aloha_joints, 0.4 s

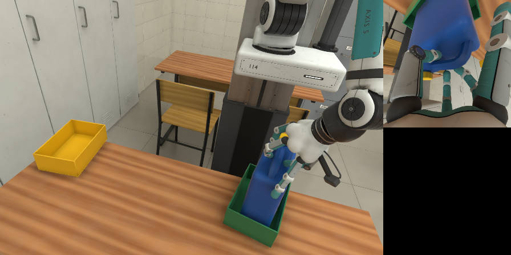R joints -20 36 116 -15 58 134, 400 65 253, -38 -37 -85, -14 -89 44, 35, tips 0 -32 146, 107 -34 134, 14 17 144, -13 17 144, -104 -35 136. Torso joints 835. Camera 939 -54 649, -81 -18 -56, -28 96 9
[-0.345, 0.631, 2.027, -0.256, 1.016, 2.340, 0.22, 0.000, -0.032, 0.146, 0.107, -0.034, 0.134, 0.014, 0.017, 0.144, -0.013, 0.017, 0.144, -0.104, -0.035, 0.136, 0.835]

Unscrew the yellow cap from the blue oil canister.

[-0.361, 0.540, 2.001, -0.230, 1.132, 2.317, 0.29, 0.000, -0.033, 0.147, 0.112, -0.036, 0.130, 0.018, 0.024, 0.147, -0.017, 0.024, 0.147, -0.113, -0.037, 0.129, 0.835]
